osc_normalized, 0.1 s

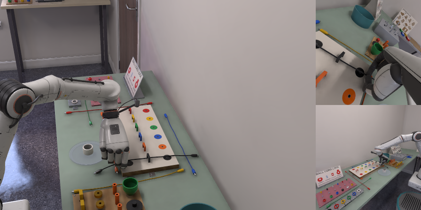R 544 199 21, -1 0 -100, -1 -100 0, 0, tips 25 57 155, 27 75 156, 9 64 89, -14 61 79, -31 60 72. Base. Camera 350 -898 1002, 25 81 -53, 96 -27 4

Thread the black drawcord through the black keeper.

[0.000, 0.000, 0.000, 0.000, 0.000, 0.000, 1.00, 0.002, -0.011, 0.002, 0.001, 0.012, 0.002, 0.000, 0.002, 0.010, 0.001, -0.003, 0.008, 0.000, 0.000, 0.000, 0.000, 0.000, 0.000]
